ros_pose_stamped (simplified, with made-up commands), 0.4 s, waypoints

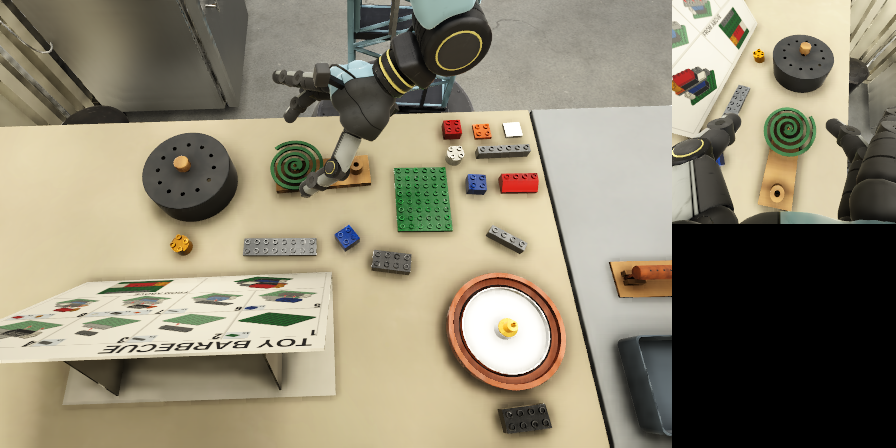R 510 -194 113, 22 -71 -67, -95 -30 1, 118, tips 0 -72 176, 30 125 157, 0 70 178, -30 125 157. Camera 871 -89 666, -38 -7 -92, -9 100 -4
pose: {position: {x: 0.5105, y: -0.1944, z: 0.1130}, orientation: {x: 0.739, y: -0.536, z: 0.325, w: 0.245}}
gripper: {position: 0.1179}
thumb: {thumb_x: 0.0000, thumb_y: -0.0715, thumb_z: 0.1760}
index: {index_x: 0.0303, index_y: 0.1249, index_z: 0.1569}
middle: {middle_x: 0.0000, middle_y: 0.0696, middle_z: 0.1781}
ring: {ring_x: -0.0303, ring_y: 0.1247, ring_z: 0.1567}

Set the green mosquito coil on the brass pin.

pose: {position: {x: 0.4994, y: -0.2112, z: 0.0956}, orientation: {x: 0.723, y: -0.557, z: 0.317, w: 0.259}}
gripper: {position: 0.1185}
thumb: {thumb_x: 0.0000, thumb_y: -0.0720, thumb_z: 0.1759}
index: {index_x: 0.0303, index_y: 0.1248, index_z: 0.1570}
middle: {middle_x: 0.0000, middle_y: 0.0700, middle_z: 0.1781}
ring: {ring_x: -0.0303, ring_y: 0.1247, ring_z: 0.1566}
